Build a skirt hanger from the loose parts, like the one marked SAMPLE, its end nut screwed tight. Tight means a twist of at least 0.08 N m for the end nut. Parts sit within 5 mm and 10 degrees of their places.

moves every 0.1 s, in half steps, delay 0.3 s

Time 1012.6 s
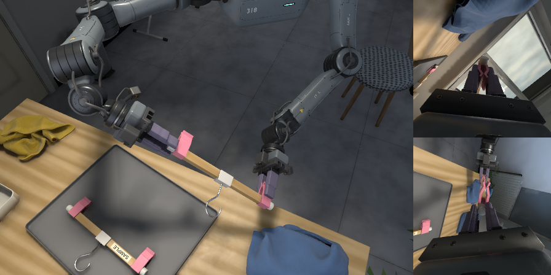C553 R472648355578558478560420505020e416618445 L530689341473500404558420484021e606669454

R500502500529522492500
R500502500513508497500
hold
hold
hold
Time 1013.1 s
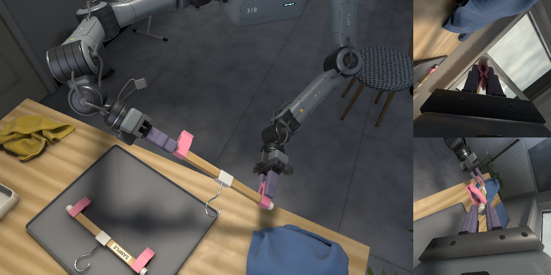C553 R472648355578558478540426446028e416619445 L530689341473500404558420484021e606669454

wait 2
R500498500464474509500
R500500500429448521500
R500500500419440524500
R500500500419440524500
R501498498417440523500
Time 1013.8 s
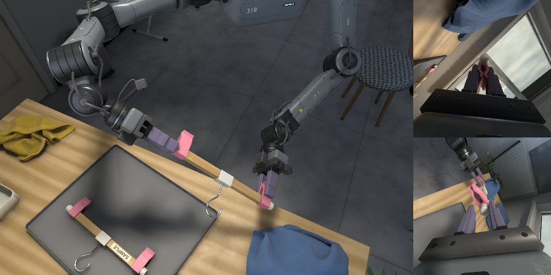C553 R472648355578558478545422457032e416619444 L529689341474500404558420484021e605669454

R501498498417438523500
R500500500419438524500
R500500500419438524500
R500500500417438523500
R500500500417440523500
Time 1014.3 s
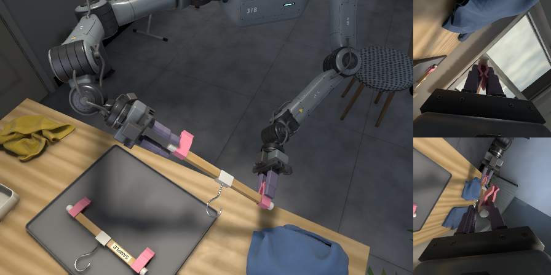C553 R472648354578558477561438550032e415618445 L530689341474500403558420484021e605669454

R500500500419440524500
R500500500419440524500e497488505
R501500498417438523500
R498500499417438523500
R498500499419440524500
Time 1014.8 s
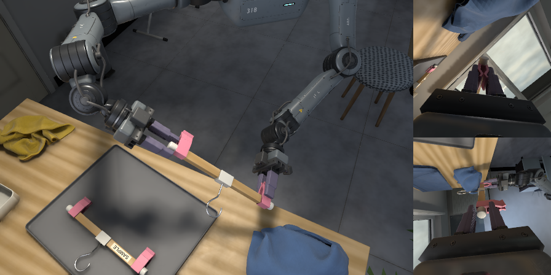C553 R472648355578558478520511597032e415616446 L529689341474500403558420484021e605669454

R500498500419440524500
R500498500419438524500
R500500500417438523500
R500500500418440521500
R500500500417440523500
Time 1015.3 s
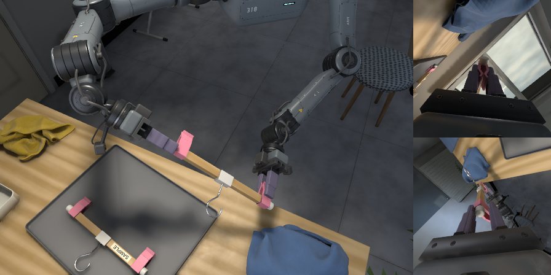C553 R472648355578558477461573556032e414614447 L529689341474500404558420484021e605669454

R500500500419438524500
R501500498419438524500
R501498498417438523500e497486505
R498500499417440523500
R497500501417440523500
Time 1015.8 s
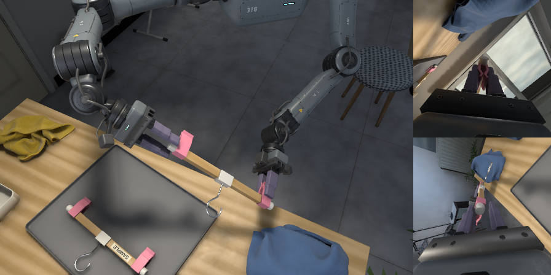C553 R472648355578558478438569463032e414613447 L529689341474500403558420484021e605669454

R500500500419438524481
R501500498419438524500
R501498498424444522500
R500500500453464512500
R500500500482486504500
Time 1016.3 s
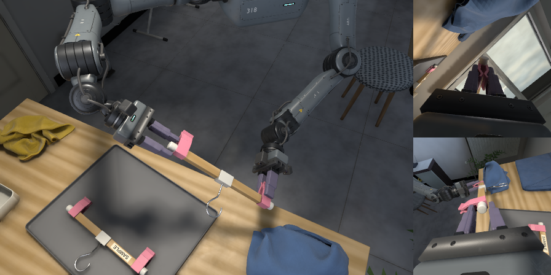C553 R472648355578558478472501404032e414610448 L529689341474500403558420484021e605669454

R500500500497498501500
hold
hold
hold
R502502501527520491490
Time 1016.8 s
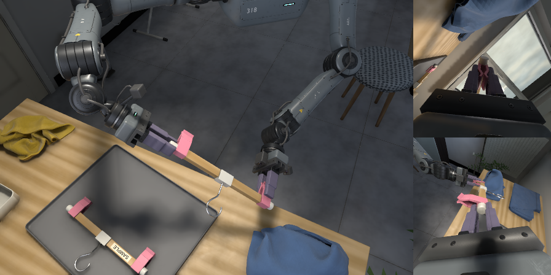C553 R472648354578558478500464407020e414610448 L529689341473500404558420484021e605669454

R502500501555540485500
R500500500563546482500
R500500500560544483500
R500502500547534488500
R500502500528520494500
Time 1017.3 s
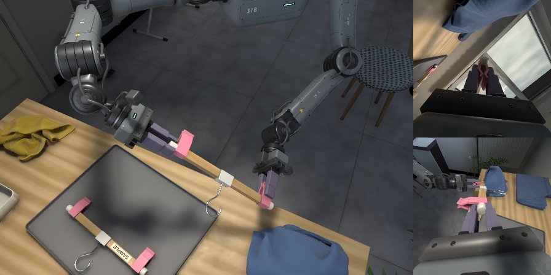C553 R472648355578558478480489403020e413610448 L529689341473500404558420484021e606669454

R498500499513510497500
hold
R500500500
hold
R500500500501500498520
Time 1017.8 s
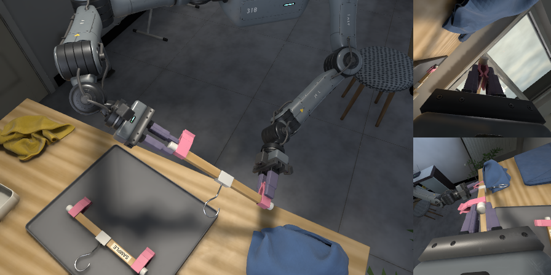C553 R472648355578558478460519410020e414611448 L529689341473501404557420483021e606669453

hold
hold
hold
hold
hold
L500500500500500500500
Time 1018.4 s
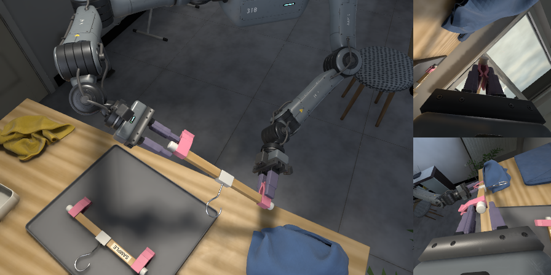C553 R472648355579558478460519410039e414611448 L530689341474500404558420484021e605669454

R494504499498500499500 L498502499498500495500
R488506501497498496500 L498502499495500488500
R490506502498496499500 L496504498495500484500
R497510501499494506500 L496508500495500479500
R512532495500492518500 L496508498493500479500
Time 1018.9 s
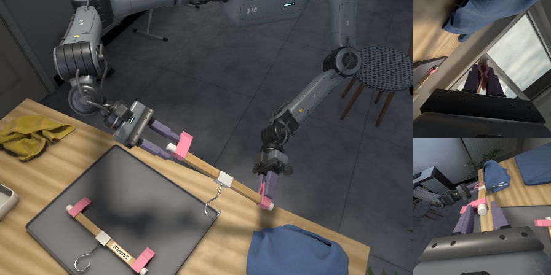C553 R471649355579557477461519410040e413611448 L529689341474500403556418485021e605669454

R522556491501490525500 L496508498493500479500
R528566489500490527500 L496508498493500479500
R525568490499490529500 L496508498495500479500
R519570494499492529500e526492471 L496508498495500479500
R514570494497492528500e524494474 L496506500495500479500
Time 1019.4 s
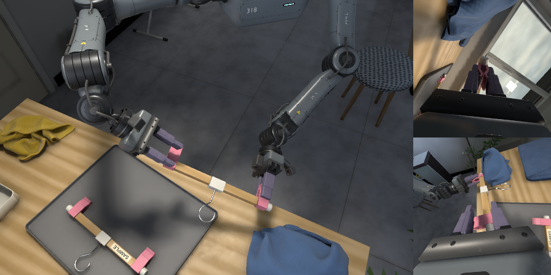C553 R474658354572567483465514407040e417610444 L528691341474500404537408490021e603668452

R513568493497492528500e525500472 L496508500493500479500
R513568493498492526500e528500471 L496508498493500479500
R510558494497494519500 L496506498494500481500
R507546495497496510500 L498504499496500485500
R503528499 L497502501498500490500
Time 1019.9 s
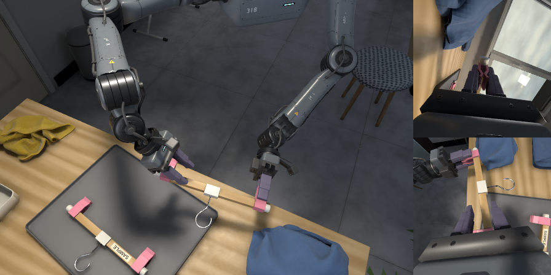C553 R479677352553584487471504404040e424609435 L527694341474500404515401496021e601666451

R500512500499500502500
L498500499499500502500
hold
hold
hold
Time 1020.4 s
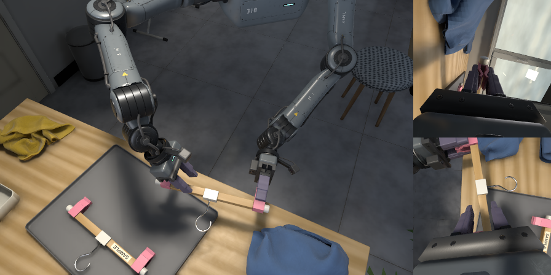C553 R480686351548587487473501404040e427611432 L527695340474500403504400499021e600665450

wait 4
L502500501
hold
hold
L498498499
R504504497
R512514495
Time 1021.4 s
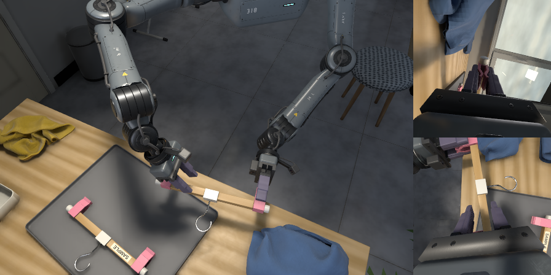C553 R480686351548587487473501404040e427611432 L527695340474500403504400499021e600665451

R519526494
R519534494
R513536496499500502500
R506530496
R503520499
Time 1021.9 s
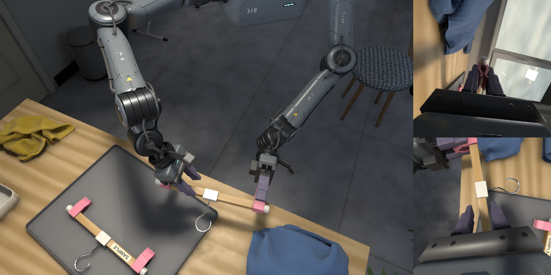C553 R483690350548587487473501404040e428612430 L527695340474500403504400499021e600665451

R500510500
hold
hold
R498498499500500500460
hold
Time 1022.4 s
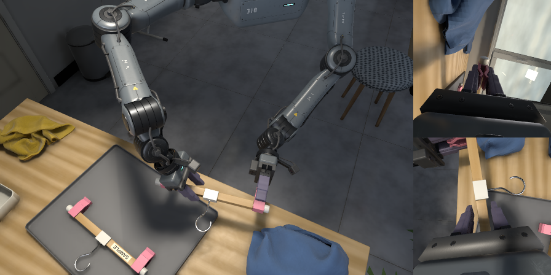C553 R484696350547587487473500404040e430615429 L527695340474500403504400499021e600665451

hold
hold
hold
hold
hold
hold
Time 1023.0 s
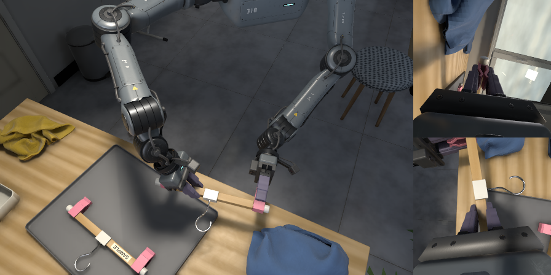C553 R484695349547587487473500404022e430614429 L527695340474500403504400499021e600665451

L500500500500500500525
hold
hold
R501500498
hold
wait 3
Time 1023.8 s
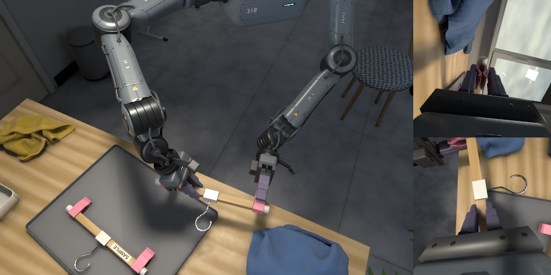C553 R484696350547588487473500404021e430615429 L527695340474500403504400499035e600665451

L502500505
L504500518
R497498492 L510500534
R491500478 L516500553
R474504476501504498500 L520496568e558502505
R450512488498510499500 L522488576e561496504
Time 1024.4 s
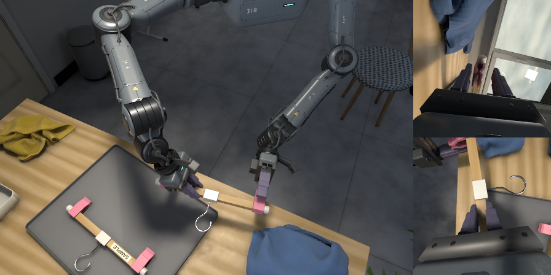C553 R484696349547588487473500404021e430615428 L527695342474500403504400499046e602666451

R429518507498514499500 L521478575
R419522527500516500500 L515472568
R419522536500518500500 L512470553
R422522535500518500500 L510476534
R422522535501518498500 L506486519
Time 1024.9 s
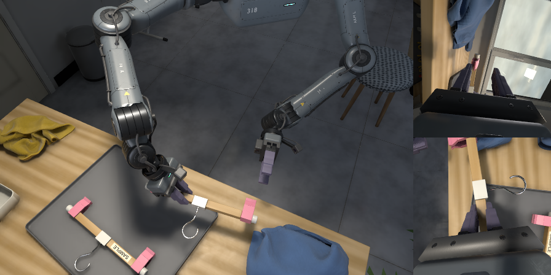C553 R474698346546587484467500406021e429616430 L533693360474501403504400498046e618666452

R421522537499516497500 L501494507
R420522538498516499500
R421522537500518500500
R433524531500516500500
R448528523500512500500
